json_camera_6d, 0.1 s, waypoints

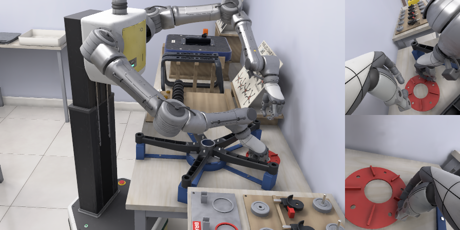R 359 205 1451, 6 81 58, 81 30 -51, 0, tips 19 44 122, 20 58 123, 7 49 67, -11 46 60. L 406 11 1466, -18 90 40, -34 -44 83, 5, tips 17 -35 123, 19 -66 124, 7 -47 81, -11 -44 72. Base. Camera 1620, 4 -89 -46
{"right": {"position": [0.359, 0.205, 1.451], "rotation": [0.583, -0.501, 0.640, 0.810, 0.296, -0.506], "gripper": 0.000, "thumb": [0.019, 0.044, 0.122], "index": [0.020, 0.058, 0.123], "middle": [0.007, 0.049, 0.067], "ring": [-0.011, 0.046, 0.060]}, "left": {"position": [0.406, 0.011, 1.466], "rotation": [-0.923, -0.010, -0.384, -0.341, -0.438, 0.832], "gripper": 0.005, "thumb": [0.017, -0.035, 0.123], "index": [0.019, -0.066, 0.124], "middle": [0.007, -0.047, 0.081], "ring": [-0.011, -0.044, 0.072]}, "base": [0.000, 0.000, 0.000]}

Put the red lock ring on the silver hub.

{"right": {"position": [0.359, 0.206, 1.452], "rotation": [0.574, -0.506, 0.644, 0.816, 0.292, -0.498], "gripper": 0.000, "thumb": [0.021, 0.068, 0.109], "index": [0.025, 0.036, 0.107], "middle": [0.007, 0.048, 0.068], "ring": [-0.011, 0.045, 0.061]}, "left": {"position": [0.430, 0.031, 1.471], "rotation": [-0.942, -0.059, -0.330, -0.271, -0.447, 0.853], "gripper": 0.005, "thumb": [0.017, -0.035, 0.121], "index": [0.019, -0.066, 0.124], "middle": [0.007, -0.047, 0.081], "ring": [-0.011, -0.044, 0.072]}, "base": [0.000, 0.000, 0.000]}
